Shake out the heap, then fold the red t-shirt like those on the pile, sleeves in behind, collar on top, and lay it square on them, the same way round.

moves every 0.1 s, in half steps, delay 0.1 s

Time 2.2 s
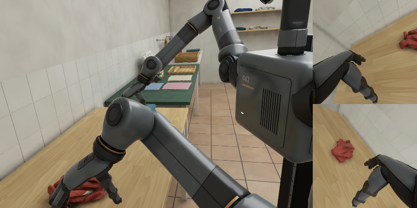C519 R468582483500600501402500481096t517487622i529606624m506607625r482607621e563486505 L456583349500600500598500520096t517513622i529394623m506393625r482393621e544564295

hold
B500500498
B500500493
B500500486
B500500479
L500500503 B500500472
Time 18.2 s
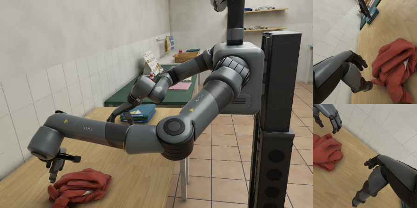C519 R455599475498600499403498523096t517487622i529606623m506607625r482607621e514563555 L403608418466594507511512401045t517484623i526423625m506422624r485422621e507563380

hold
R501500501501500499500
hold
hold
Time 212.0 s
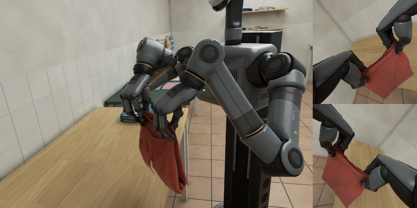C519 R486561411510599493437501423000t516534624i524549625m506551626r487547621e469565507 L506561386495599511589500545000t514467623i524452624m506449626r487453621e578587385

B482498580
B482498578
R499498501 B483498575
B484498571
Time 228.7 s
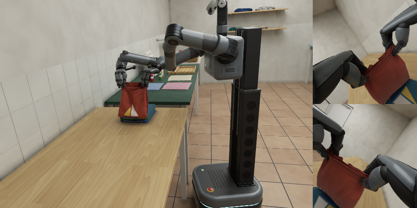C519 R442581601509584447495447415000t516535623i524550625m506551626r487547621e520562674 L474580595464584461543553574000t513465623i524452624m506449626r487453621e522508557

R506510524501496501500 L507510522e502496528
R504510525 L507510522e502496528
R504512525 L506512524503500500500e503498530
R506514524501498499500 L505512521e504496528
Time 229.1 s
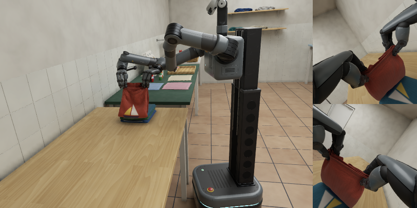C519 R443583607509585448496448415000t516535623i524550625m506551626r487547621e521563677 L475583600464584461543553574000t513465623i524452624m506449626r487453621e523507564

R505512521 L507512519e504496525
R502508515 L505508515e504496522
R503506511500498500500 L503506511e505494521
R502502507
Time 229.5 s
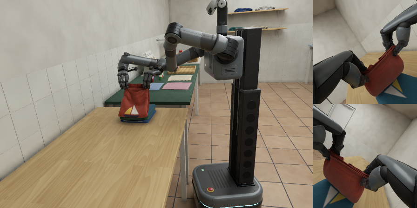C519 R444586611510585448496448415000t516535623i524550625m506551626r487547621e522565680 L476585604464585462542552574000t513465623i524452624m506449626r487453621e524507570

L501500501
hold
hold
hold
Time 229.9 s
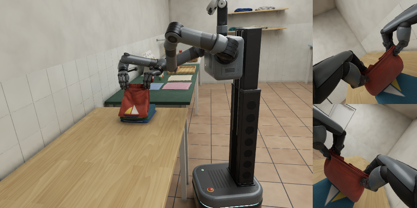C519 R445587612510585448497448415000t516535623i524550625m506551626r487547621e522565680 L476586605464585462543552574000t513465623i524452624m506449626r487453621e524506572

hold
hold
hold
hold
hold
hold
hold
R500500500
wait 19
R500502506 L503504505e503496511
R503506511 L503508511e505496521
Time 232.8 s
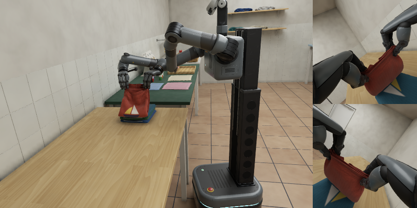C519 R445587612510585448497448415000t516535623i524550625m506551626r487547621e522565680 L476586605464585462543552574000t513465623i524452624m506449626r487453621e524506572

R504512517 L505512518e506498527
R504514522 L507514522e506502527
R504516522 L507516522e504508525
R504518522 L505516521500502500500
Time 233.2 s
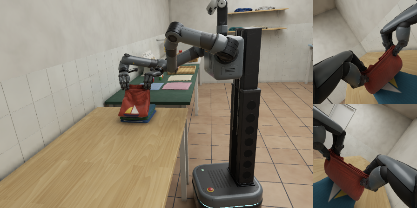C519 R445589615510585448497448415000t516535623i524550625m506551626r487547621e523567682 L477588608464585462543552574000t513465623i524452624m506449626r487453621e525506577

R504516520 L504516520
R504518520 L505518521
R505518521 L507520519
R505518521500502500500 L507520519
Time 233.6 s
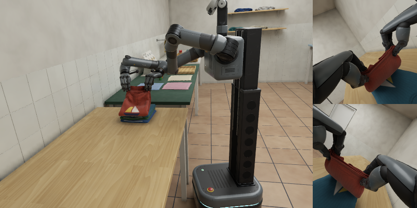C519 R446593619510585448497448415000t516535623i524550625m506551626r487547621e525569684 L478592613464585462543552574000t513465623i524452624m506449626r487453621e525510581

R504518520 L505518518
R504520520 L507520519
R502520518 L505520518
R504520517503498500500 L505522518501502499500
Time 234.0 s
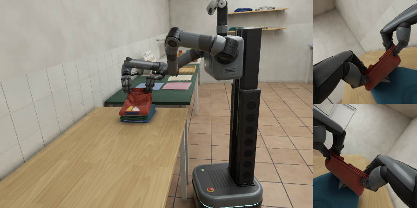C519 R447597624510585448496448415000t516535623i524550625m506551626r487547621e526571687 L479596617464585462543552574000t513465623i524452624m506449626r487453621e526514585

R504520517 L505522518
R504522517 L507522517
R502522515 L505522515503500500500
R502522515 L504522517
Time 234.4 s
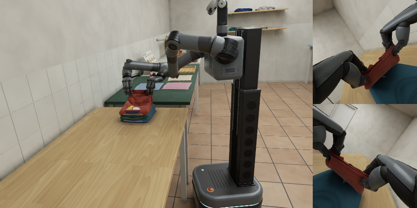C519 R448602627510585449497449414000t516535623i524550625m506551626r487547621e527572688 L480601620464585462544551574000t513465623i524452624m506449626r487453621e526519588

R504522514503500500500 L505522515e496534504
R504522514 L505524515e496538502
R504524514 L504524514e499532501
R504524514 L504524514501502499500e499532504
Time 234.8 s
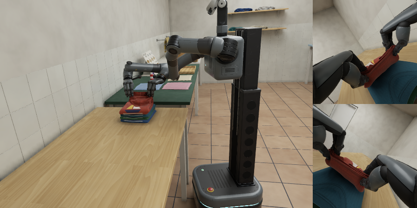C519 R449606631510586450496450414000t516535623i524550625m506551626r487547621e528573688 L480606624464586463544550575000t513465623i524452624m506449626r487453621e525525589

R502522513 L505524515e499532499
R502524510501500501500 L506524514503500500500e499532501
R502522510503500500500e499498504 L503524511503500500500e501530501
R502520510 L505520510e501526501
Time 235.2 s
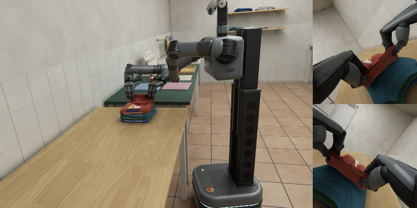C519 R450612633510586450496450413000t516535623i524550625m506551626r487547621e529574688 L481611627465586464544549575000t513465623i524452624m506449626r487453621e525532590

R500516508 L503516508e501526499
R502512507 L503514505e500526497
R500504503
hold
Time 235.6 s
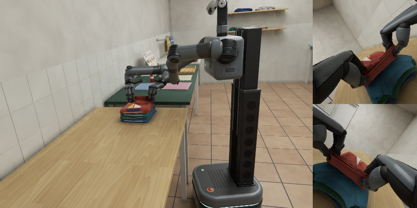C519 R450616635510586451496451413000t516535623i524550625m506551626r487547621e529573689 L481614628465587464544549575000t513465623i524452624m506449626r487453621e526538590

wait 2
L501500501
hold
R499502501501500501500 L503502503501500499500
R500504503 L502506504e500514494
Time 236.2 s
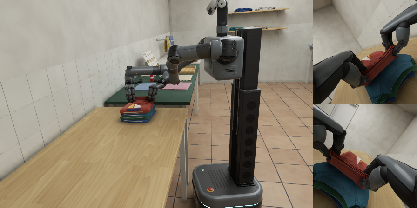C519 R450616635510587451496451413000t516535623i524550625m506551626r487547621e529574689 L481615628465587464544549575000t513465623i524452624m506449626r487453621e526538590

R500506506503500500500 L502508507501500499500e500524494
R500510508 L502510507e501524496
R500510508503500500500 L502510507503502500500e500520497
R500510508 L502510507504502498500e500518494
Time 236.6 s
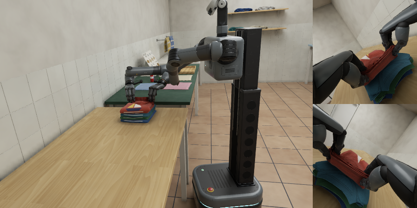C519 R450618637510587452496452412000t516535623i524550625m506551626r487547621e529574689 L481617630466587465545548576000t513465623i524452624m506449626r487453621e526542589

R499510507503500500500 L502510507e501520499
R500510506 L502510507501500499500e504520496
R500508506 L503508505e503518497
R499506504 L502506504e503514497
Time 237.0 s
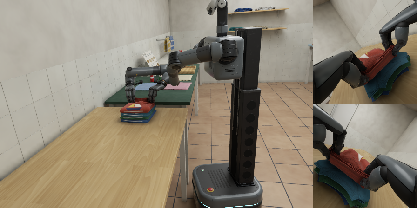C519 R450620638510588454496454411000t516535623i524550625m506551626r487547621e529574689 L481618631467588467545546576000t513465623i524452624m506449626r487453621e526546589

R499502501503498500500
R500500500
R500500500500500500500 L501500499503500500500
hold
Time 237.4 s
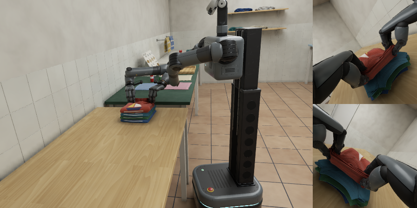C519 R450620638510588455497455411000t516535623i524550625m506551626r487547621e528573688 L482619631467588467545546576000t513465623i524452624m506449626r487453621e527548589

hold
hold
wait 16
Rt505532486i498480490m500488493r500502500 Lt508469487i498519491m500512493r500498500
Rt503517494i500494497m500500497r499508500 Lt506484494i500505497m500501496r499492500
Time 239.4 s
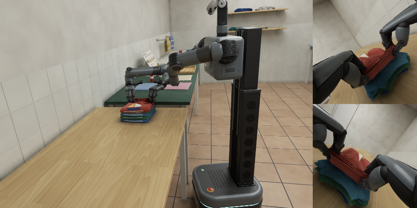C519 R450620638510588454496454411000t516535623i524550625m506551626r487547621e528573688 L482619631467589468545545577000t513465623i524452624m506449626r487453621e526548588

Rt501497499i501512500m500509497r498518500 Lt504503500i501487500m500491497r498483500
Rt501488500i502518500m500514499r498522501 Lt504511501i502480500m500485499r498481500
Rt501486500i502519500m500514498r499514500 Lt503514501i502481499m500485499
Rt500488501i501513500m500514500r499507500 L500500500m500488501r499492500
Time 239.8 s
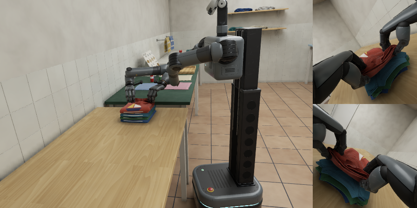C519 R450620638510588454496454411017t517529623i525563625m506562625r486567622e528573688 L482619631467589468545545577017t517471623i525437624m506438624r486435621e526548588

Rt500496501i500504500m500506500 Lt500504500i500496500m500494500
Lm500498500
Rt500502500 Lt500499500
R501500501503500500500 L501500501501500499500e500508492
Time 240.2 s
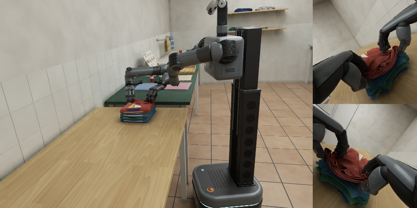C519 R450620638510588454496454411032t517522624i526571625m506571624r485570621e528573688 L482619631467589468545545577031t517477623i526429624m506429624r485430621e526548588

R503500503508500500500m500499500 L500500503505502497500i500499500r500501500e496508486
R502500504511500499500 L500500503510502495500t500496500i500501500m500501500r500504500
R502500504513500501500 L502500504511502494500t500492499i500504500m500502500
R502500504513500501500 L500500506511504494500t500491498i500505499
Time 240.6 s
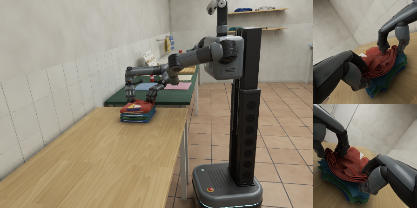C519 R450620639510591460496460408030t517523624i526570625m506570624r485570621e529573689 L482619632469591472547540578028t517475623i526430624m506430624r486432621e525549586

R503500505514500499500 L502500507512504492500t500494499m500502500r500503500
R502500507514500499500 L502500507512504492500t500499500i500501500
R502500507514500499500 L500500506512502492500t500502501r500502500
R500500506514500499500 L500500506512502492500t500503501r500502500
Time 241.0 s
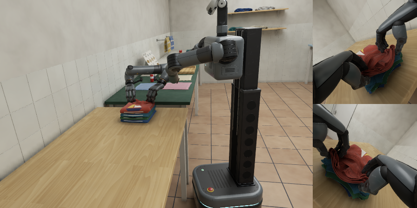C519 R451621641511595469496470405030t517523624i526570625m506570624r485570621e529573691 L482619634473595482552530580019t517468622i525434624m506432624r486435621e524547582

R502500504510500501500 L500498503508502494500m500501500
R501498501504500501500 Lr500502500
L500500500t500501500
R500500500 Lt500501500i500499500
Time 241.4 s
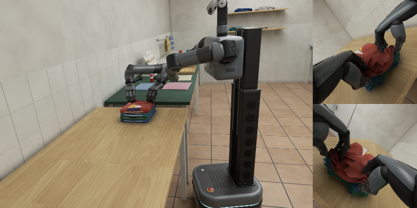C519 R451621642511596475496476403030t517523624i526570625m506570624r485570621e530573692 L482619635477596486553524581021t517471623i525433624m506433624r486437621e523547579

hold
Lt500501500
L500502500501500499500
R500504500503500500500 L500504500
R500508500506500500500 L501506499504500498500
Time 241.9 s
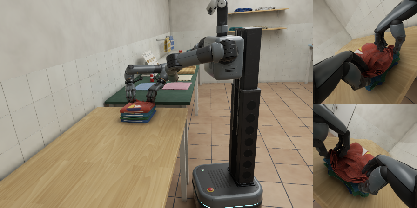C519 R451621642511596475496476403030t517523624i526570625m506570624r485570621e529573692 L482620635477596487554524581023t517472623i525433624m506433624r486438621e523547579

R500508497507500498500 L501508499505500497500
R500508497508500500500 L499508499507500495500
R501506499507500501500 L500506500507500495500
R501504501506500500500 L501504501505502497500
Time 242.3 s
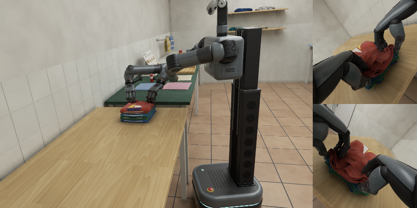C519 R451623642511597481496481402030t517523624i526570625m506570624r485570621e529572691 L482621635480597491554519582023t517472623i525433624m506433624r486438621e523548578

R503504505 L502504504504502498500
R502502507503500500500 L500502508
R502502510 L502502510501502499500
R502500510 L503500511
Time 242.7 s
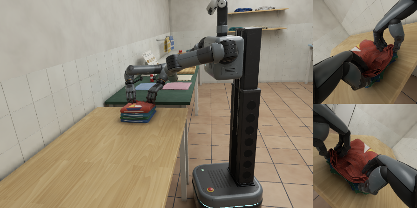C519 R451623643511598483496484401030t517523624i526570625m506570624r485570621e529572692 L483622636481598493555516582023t517472623i525433624m506433624r486438621e522548577

R503502511 L502500510
R502500510i500499499 L502500510500502500500
R502500510 L502500510
R502500510 L503500508
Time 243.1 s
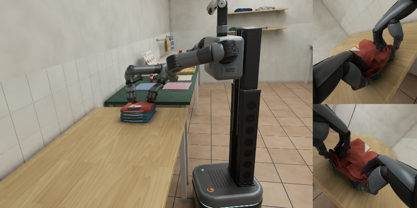C519 R452623645511598483496484401030t517523624i526570624m506570624r485570621e530573693 L483622638481598494557516581023t517472623i525433624m506433624r486438621e523549578

R502500510 L502500507500502500500
R502500507m500500501 L502500507
R502502504 L500500506
Ri500500501
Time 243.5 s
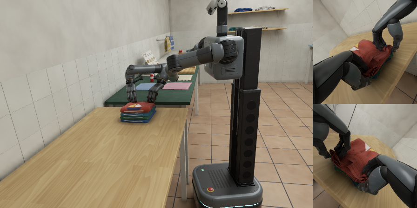C519 R452623647511598483496484401030t517523624i526570624m506570625r485570621e530573694 L484622640481598494557516580023t517472623i525433624m506433624r486438621e523549580

R500500503m500500499
hold
hold
hold
hold
Ri500499499
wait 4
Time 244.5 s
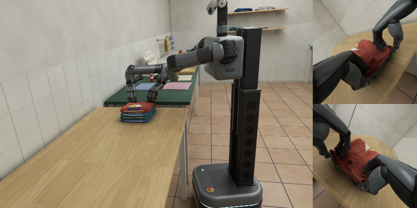C519 R452623647511598483496484401030t517523624i526569624m506570624r485570621e530573694 L483622640481598494557516580023t517472623i525433624m506433624r486438621e524549580

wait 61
R501500501 L500500503
R502500504503500500500 L502500504
R502500507 L502500507503502500500
R502500507 L503500508
R502500507 L502500507501502499500
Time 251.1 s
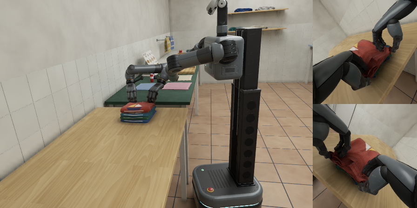C519 R452624648512598484496485401030t517523624i526570624m506570624r485570621e531573695 L484622641481598495558515580023t517472623i525433624m506433624r486438621e524549580

R502498507501500501500 L502500507501502499500t500504501i500498501m500497501r499492500
R500498506503500500500 L502498507
R502498504 L503498505501502499500i500498500
R502498504 L502496504501504499500t500502500m500499500
